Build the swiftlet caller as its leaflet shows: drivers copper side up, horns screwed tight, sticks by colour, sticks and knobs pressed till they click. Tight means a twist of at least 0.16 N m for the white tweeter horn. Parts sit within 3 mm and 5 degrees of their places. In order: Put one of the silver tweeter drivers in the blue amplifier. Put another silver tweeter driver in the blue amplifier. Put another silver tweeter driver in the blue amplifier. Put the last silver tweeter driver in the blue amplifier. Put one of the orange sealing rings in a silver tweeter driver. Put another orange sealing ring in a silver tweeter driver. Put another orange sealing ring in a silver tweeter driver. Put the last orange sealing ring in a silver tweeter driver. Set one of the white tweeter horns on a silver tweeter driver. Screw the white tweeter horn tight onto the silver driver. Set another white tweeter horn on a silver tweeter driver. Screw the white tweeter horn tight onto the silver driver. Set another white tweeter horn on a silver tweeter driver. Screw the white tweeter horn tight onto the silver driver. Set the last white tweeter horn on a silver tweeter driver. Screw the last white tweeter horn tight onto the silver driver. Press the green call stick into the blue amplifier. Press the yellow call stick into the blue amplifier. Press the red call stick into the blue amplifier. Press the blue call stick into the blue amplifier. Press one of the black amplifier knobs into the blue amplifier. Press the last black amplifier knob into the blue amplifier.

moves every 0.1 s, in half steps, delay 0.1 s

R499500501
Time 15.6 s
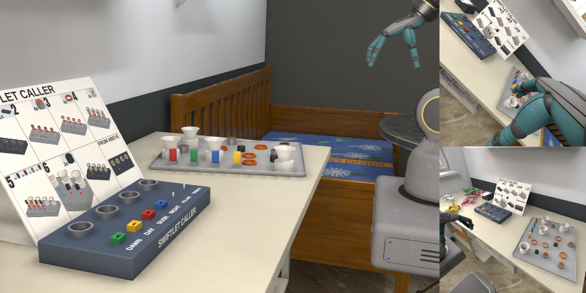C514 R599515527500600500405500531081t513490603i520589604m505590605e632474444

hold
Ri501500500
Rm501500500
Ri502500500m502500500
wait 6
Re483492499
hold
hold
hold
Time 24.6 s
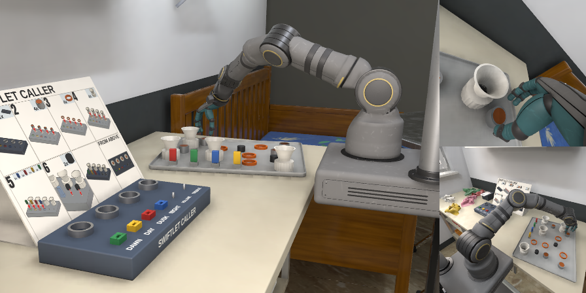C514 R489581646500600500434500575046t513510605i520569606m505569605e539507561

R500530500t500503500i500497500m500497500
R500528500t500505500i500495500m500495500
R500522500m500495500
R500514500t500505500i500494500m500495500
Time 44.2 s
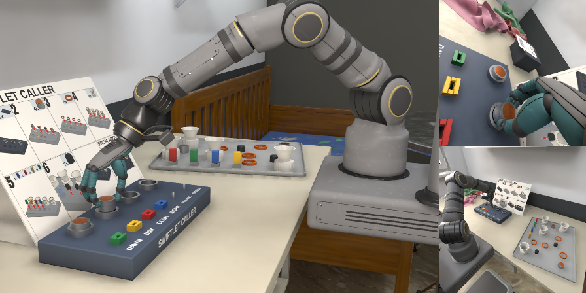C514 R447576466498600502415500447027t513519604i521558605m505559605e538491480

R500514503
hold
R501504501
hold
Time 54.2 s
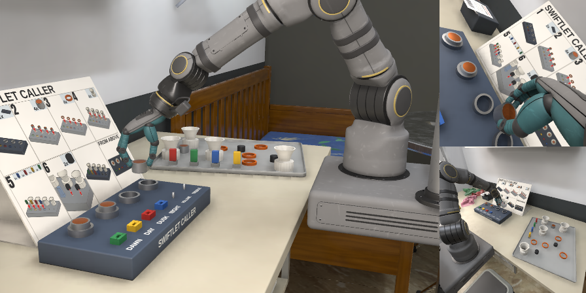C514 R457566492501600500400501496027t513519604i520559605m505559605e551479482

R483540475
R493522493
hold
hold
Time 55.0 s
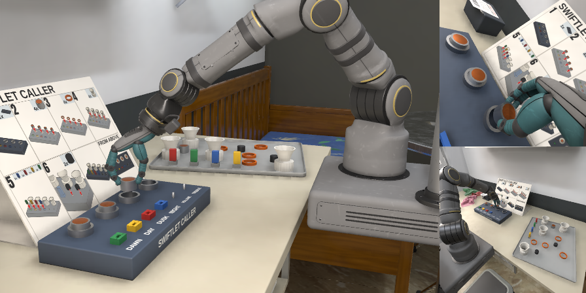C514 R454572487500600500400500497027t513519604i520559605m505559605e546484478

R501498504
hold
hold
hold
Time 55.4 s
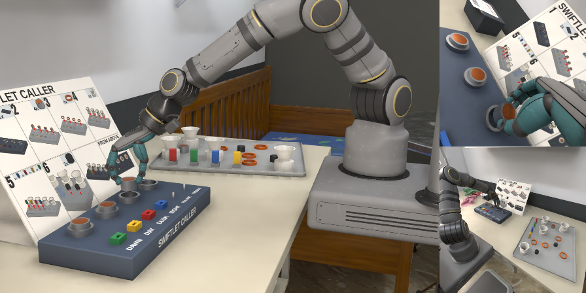C514 R454572487500600500400500497027t513519604i520559605m505559605e546484479

R501502501
R501506501500500503500
R501510501
R500512503
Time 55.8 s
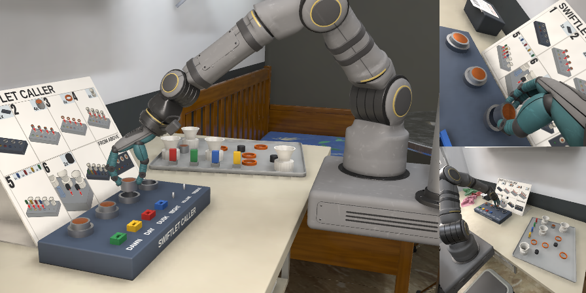C514 R454573487499600500400499497027t513519604i520559605m505559605e546484479

R501512501
R500514503
R501514501
R500516503
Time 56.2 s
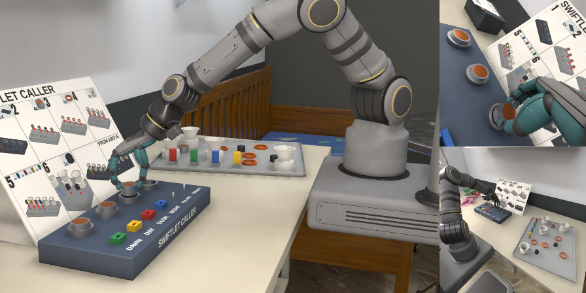C514 R454575487499600500400499497027t513519604i520559605m505559605e545484480

R500516503
R501514501t500513497i500494499m499493498
R500508500
hold
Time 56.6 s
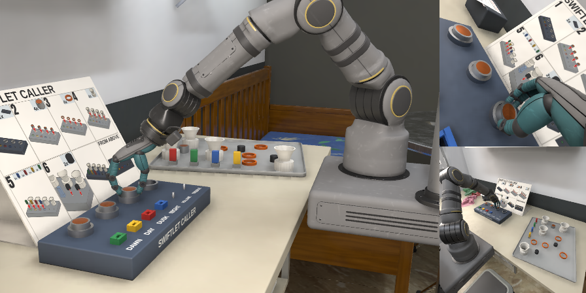C514 R454578487499600500400499497027t512519604i520559605m505559605e544485481

hold
R500502503t500510498i500496499m500495499
Rt500503500i500499500m500498500
Rt500499500i500501500m500501500
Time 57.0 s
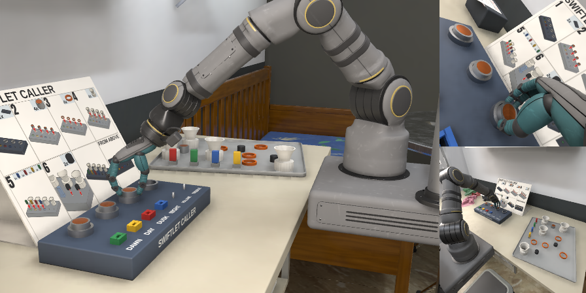C514 R454578487499600500400499497027t512519604i521558605m504559605e543485481

Rt500499500i500502500m500502500
R500498503t500499500i500503500m500503500
R500492503t500498500i500504500m500503500
R500470508t500495499i500507500m500507500
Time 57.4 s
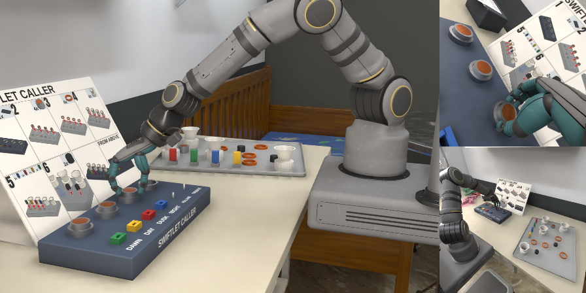C514 R454578487499600500400499497031t512517605i521561605m504561605e543485481

R503446521500504500500t500493500i499507500m500507500
R508436561500510500500m501505500e525476501
R513440602500516500500e519474518
R516456638499520499500e509478536
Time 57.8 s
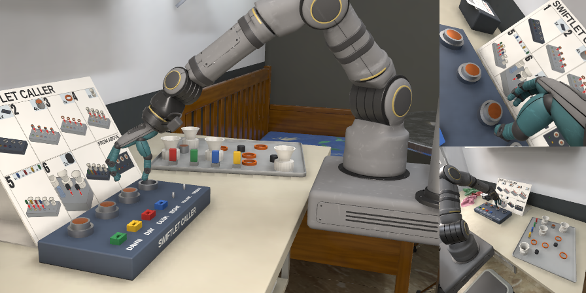C514 R455570492499600500400499500045t512511604i520568605m505568605e546483481

R518472655500522497500
R520486662500524497500
R521492664501524499500
R521496664500524500500
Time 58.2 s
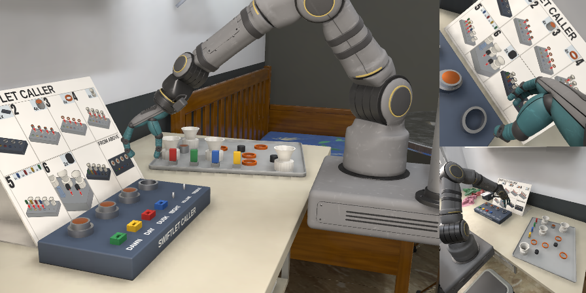C514 R458565517500600500401500512046t512510605i520568605m505568605e547480487

R521500664500524500500e473512550
R521500664500524500500
R521500664501526499500
R519498665500526500500
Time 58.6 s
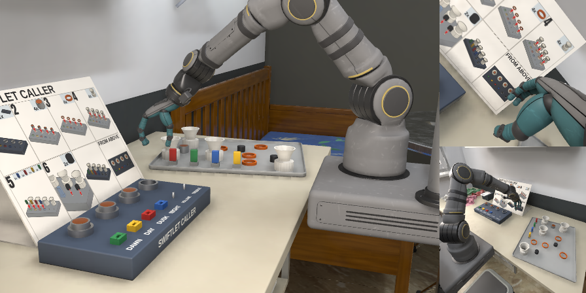C514 R462565544500600500403500526046t512510605i520568605m505568605e543481496

R521498664500524500500
R521500664500524500500
R521500664500524500500e465548571
R521500664501526501500e466556575
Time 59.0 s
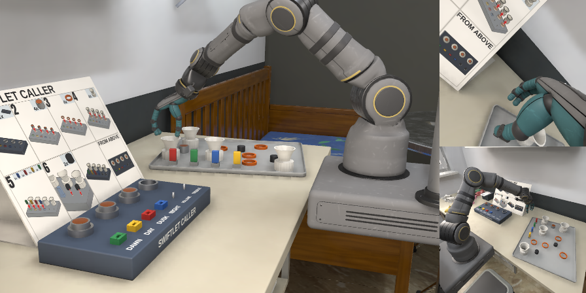C514 R466565572500600499408501540046t512510605i520568605m505568605e537486507

R521502664501524501500
R521508664501524501500
R520518659500524500500
R519538646501522501500
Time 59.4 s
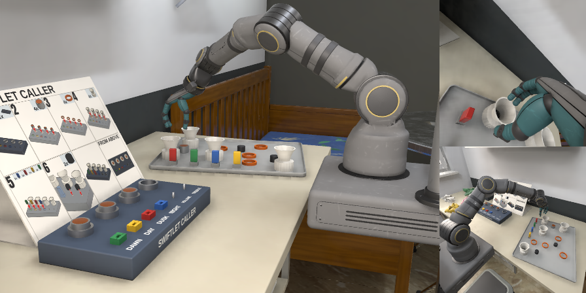C514 R470566599500600499415501552046t512510605i520568605m505568605e532496521

R516558629501520501500
R512570592501514501500
R508570555
R502550523501504501500
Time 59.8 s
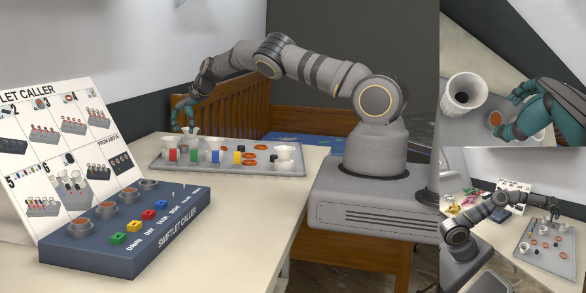C514 R473575619501600499421501561046t512510605i520568605m505568605e533512538

hold
hold
hold
hold
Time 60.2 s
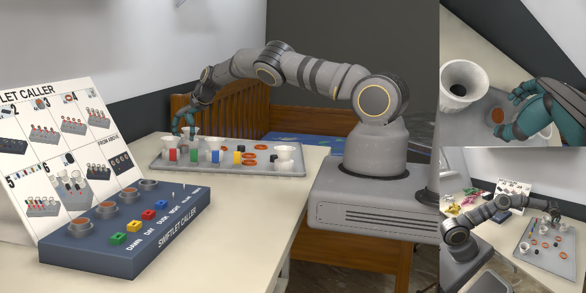C514 R473580621500600500421500562046t512510605i520568605m505568605e534517541

hold
hold
hold
hold
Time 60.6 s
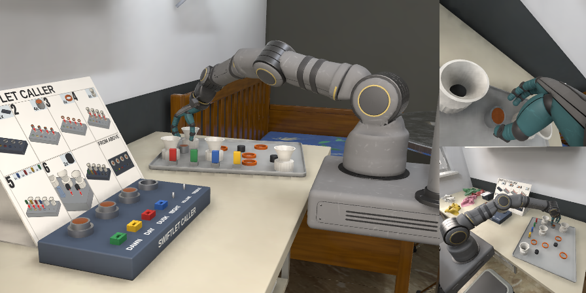C514 R473580621500600500421500562046t512510605i520568605m505568605e534516541

R499498499
hold
hold
hold
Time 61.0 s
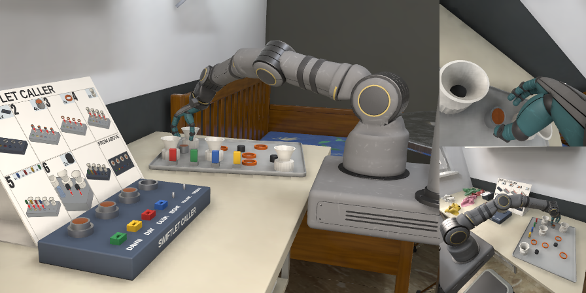C514 R473580621500600500421500562046t512510605i520568605m505568605e534516541

R500510500
R500522500
R500532500
R500534500t501504500i500497500m500498500
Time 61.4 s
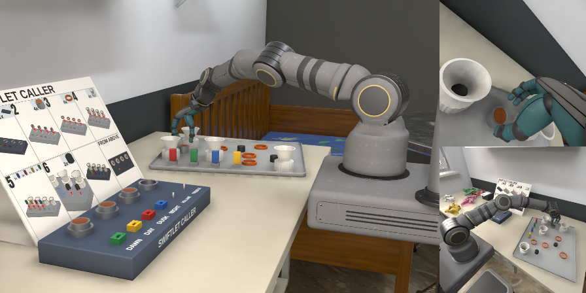C514 R473582621500600500421500562046t512510605i520568605m505568605e534517541

R500530500t501506500i500495500m500496500
R500522500t501506500m500496500
R501514501t500505500i500495500m500496500
Rt500504500i500496500m500496500
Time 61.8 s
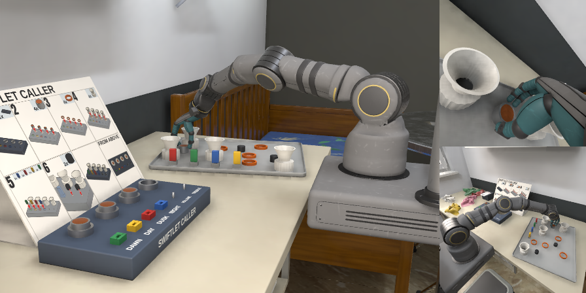C514 R473587621500600500421500562036t513515605i520564605m505565605e534520542

Rt500504500i500496500m500496500
Rt500504500i500496501m500496501
Rt500499500i500501501m500496501
R500494500i500501500m500495500
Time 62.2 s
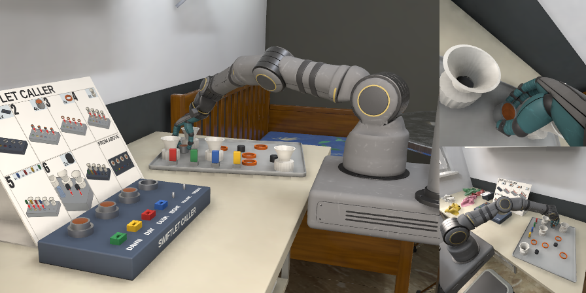C514 R473587621500600500421500562030t513518605i520560606m505560605e534520542

R500470497t500505499i500497499m500499499e495488488
R499438493t500512498i500494499m500498499
R498398480500496500500t500511498m500499499
R496372460500492500500t501510498i499495499m500497499
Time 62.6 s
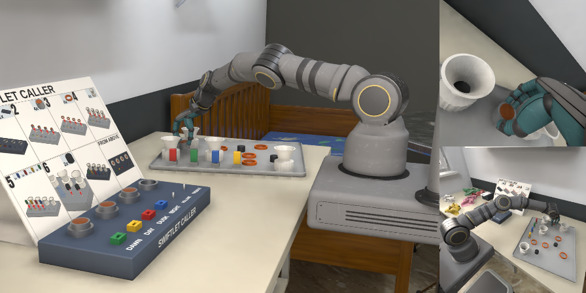C514 R473582620500600500421500562028t513519605i520560606m505559605e533518541

R496368428500488500500i499494499m500496498
R491384394500482500500t502511498m500495498
R488418364500476500500t502512497i499493498m500494498e508398397
R487448345499472499500t501514497i499492498e515410393
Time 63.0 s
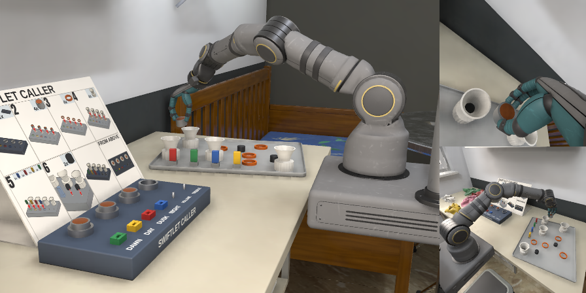C514 R471561608499600500417499556028t513519604i520560606m505559605e533503531

R486478335499470499500
R486494333499470499500
R485504331499470499500
R486506330499470499500
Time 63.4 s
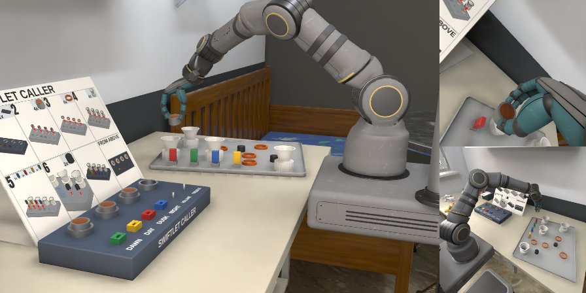C514 R468557581499600501409499541027t513519604i520559605m505559605e536488514

R486506330499470499500e541458429
R486506330499470499500
R485506331499470499500
R486506333499470499500
